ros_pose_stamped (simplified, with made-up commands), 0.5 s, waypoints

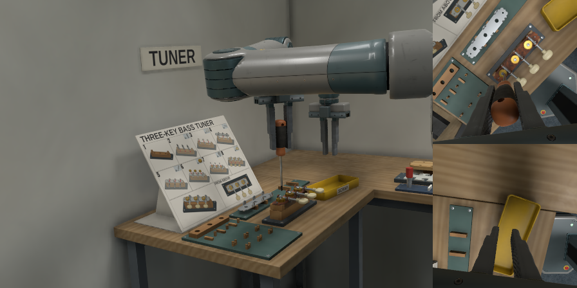R 472 -411 128, -1 0 -100, -99 15 1, 22. L 521 -66 218, 0 1 -100, -75 -66 0, 33. Base. Camera 67 1153 475, 47 -86 -19, -88 -46 -6
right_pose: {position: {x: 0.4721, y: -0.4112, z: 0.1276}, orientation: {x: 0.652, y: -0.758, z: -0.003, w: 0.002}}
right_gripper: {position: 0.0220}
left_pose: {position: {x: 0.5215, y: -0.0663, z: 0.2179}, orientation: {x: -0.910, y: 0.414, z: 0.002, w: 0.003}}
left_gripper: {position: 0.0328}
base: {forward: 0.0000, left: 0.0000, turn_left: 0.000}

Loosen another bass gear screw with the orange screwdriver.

right_pose: {position: {x: 0.4722, y: -0.4112, z: 0.1276}, orientation: {x: 0.652, y: -0.758, z: -0.003, w: 0.002}}
left_pose: {position: {x: 0.5203, y: -0.0808, z: 0.2216}, orientation: {x: -0.546, y: 0.838, z: -0.002, w: 0.004}}
left_gripper: {position: 0.0229}
base: {forward: 0.0001, left: -0.0001, turn_left: 0.000}
